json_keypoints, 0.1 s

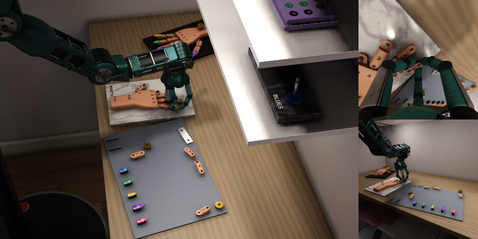R 564 122 37, 4 -22 -97, 23 -95 22, 15, tips 0 -16 152, 12 7 152, -15 8 152. Base. Camera 336 -1238 1389, 12 69 -72, 99 -16 0
{"arm": {"points": [558.3, 147.9, 154.4, 559.6, 138.0, 33.6, 567.6, 105.3, 41.3], "thumb": [0.0, -15.8, 152.1], "index": [12.1, 7.0, 152.2], "middle": [-14.6, 8.4, 152.5]}, "base": [0.0, 0.0, 0.000]}

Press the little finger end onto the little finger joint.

{"arm": {"points": [558.4, 147.9, 154.4, 561.4, 131.3, 35.2, 566.1, 112.1, 39.7], "thumb": [0.0, -10.8, 150.1], "index": [9.2, 6.0, 151.3], "middle": [-8.6, 3.4, 149.5]}, "base": [0.2, 0.0, 0.000]}
